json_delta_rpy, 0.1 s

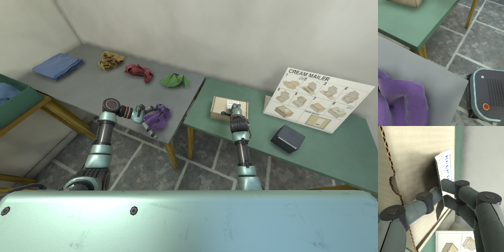R 624 -283 100, 84 -23 -49, 48 -13 87, 0, tips 0 -6 144, 12 6 146, -12 7 146. L 511 166 130, 5 -82 -57, -100 -6 0, 126, tips 0 94 132, 12 -92 134, -12 -93 134. Base. Head 0 58. Camera 122 1 713, 53 0 -85, 0 -100 0

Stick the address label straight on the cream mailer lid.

{"right": {"position": {"x": -0.2, "y": 0.3, "z": -0.7}, "rotation": {"roll": 0.2, "pitch": 0.2, "yaw": 0.0}}}
